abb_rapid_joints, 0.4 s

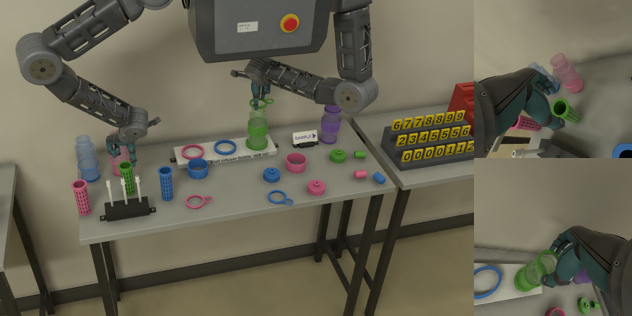R joints -21 11 -35 112 -39 -73 70, 328 -118 217, 1 -1 -100, 89 -46 1, 59, tips 16 8 124, 24 83 126, 6 82 125, -10 43 56. L joints -20 68 -60 113 -28 -64 132, 177 379 153, 0 0 -100, -80 -61 0, 66, tips 15 -6 125, 24 -87 126, 6 -87 125, -10 -40 66. Torso joints 738. Base. Camera -1210 346 1213, 76 -19 -62, -23 -97 1
T_ROB_R: MoveAbsJ [-21.1,11.1,-35.4,111.8,-38.7,-73.4,69.6], vmax, fine, tool0;
T_ROB_R: g_MoveTo 59.2;
T_ROB_R: Set_thumb [15.9,8.4,124.1];
T_ROB_R: Set_index [23.8,82.6,125.7];
T_ROB_R: Set_middle [6.1,82.5,125.4];
T_ROB_R: Set_ring [-10.0,43.4,55.8];
T_ROB_L: MoveAbsJ [-20.2,68.2,-59.6,113.3,-28.0,-63.8,132.2], vmax, fine, tool0;
T_ROB_L: g_MoveTo 65.9;
T_ROB_L: Set_thumb [15.1,-6.2,124.5];
T_ROB_L: Set_index [23.9,-87.1,125.8];
T_ROB_L: Set_middle [6.5,-87.1,125.5];
T_ROB_L: Set_ring [-10.0,-40.4,65.7];
Set_torso [737.9];
Set_base [0.0,0.0,0.0];

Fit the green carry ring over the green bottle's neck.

T_ROB_R: MoveAbsJ [-20.2,12.6,-36.4,110.9,-38.0,-73.4,71.4], vmax, fine, tool0;
T_ROB_R: g_MoveTo 44.4;
T_ROB_R: Set_thumb [16.4,18.2,123.6];
T_ROB_R: Set_index [23.8,78.4,125.4];
T_ROB_R: Set_middle [6.1,78.7,125.2];
T_ROB_R: Set_ring [-9.9,43.4,55.8];
T_ROB_L: MoveAbsJ [-20.2,68.1,-59.6,113.3,-28.0,-63.7,132.2], vmax, fine, tool0;
T_ROB_L: g_MoveTo 65.8;
T_ROB_L: Set_thumb [15.1,-6.5,124.5];
T_ROB_L: Set_index [23.8,-87.9,125.9];
T_ROB_L: Set_middle [6.5,-87.3,125.5];
T_ROB_L: Set_ring [-10.0,-40.3,65.2];
